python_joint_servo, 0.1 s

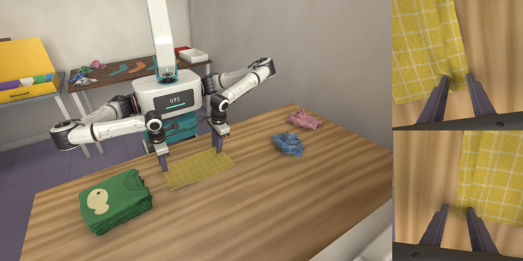R joints 103 44 -92 124 -73 91 -9, 327 -148 820, -9 0 -100, 100 0 -9, 36. L joints 120 37 -111 122 -66 77 -12, 333 127 820, -8 0 -100, -100 0 8, 36. Torso joints 195. Base. Camera 960 -233 1450, -75 31 -59, 42 91 -6
right.servo_j([1.792, 0.763, -1.601, 2.171, -1.281, 1.596, -0.161])
right.gripper.move(0.036)
left.servo_j([2.090, 0.638, -1.931, 2.132, -1.149, 1.350, -0.216])
left.gripper.move(0.036)
torso.move(0.195)
base.move(0.000, 0.000, 0.000)

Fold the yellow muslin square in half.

right.servo_j([1.804, 0.753, -1.587, 2.133, -1.262, 1.617, -0.184])
right.gripper.move(0.026)
left.servo_j([2.101, 0.637, -1.915, 2.101, -1.125, 1.378, -0.241])
left.gripper.move(0.026)
